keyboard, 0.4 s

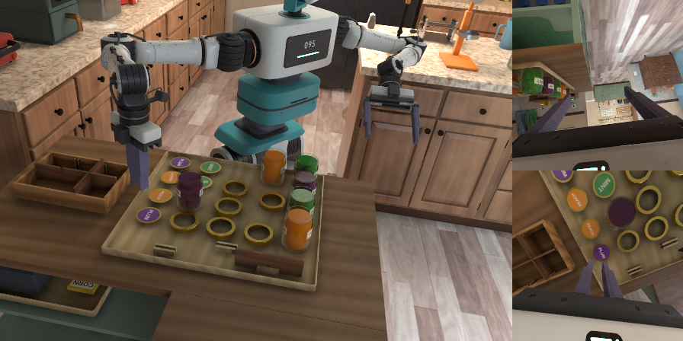R -232 618 873, 0 100 0, 73 0 -69, 21. L 443 587 1138, -8 47 -88, 100 0 -9, 128. Base. Camera 1636, 4 54 84, 100 -8 0

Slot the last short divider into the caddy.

R> d99 f7 s53 e19
